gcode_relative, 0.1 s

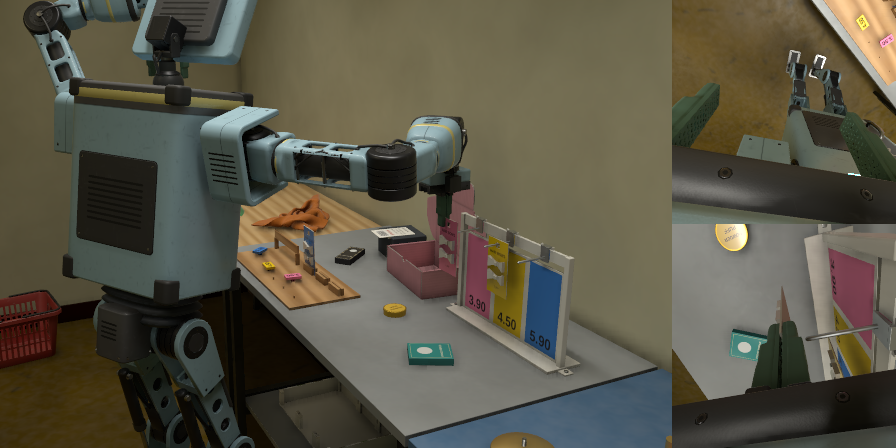R 320 -560 254, -1 -2 -100, 85 -53 0, 1. L 269 247 557, 0 0 -100, 0 -100 0, 110. Base. Camera -1227 -1265 747, 80 52 -28, 54 -84 0

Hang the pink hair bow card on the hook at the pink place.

T1 G91 G1 X2.4 Y-1.1 Z-7.6 A0.5 B0.0 C0.0 S0.0
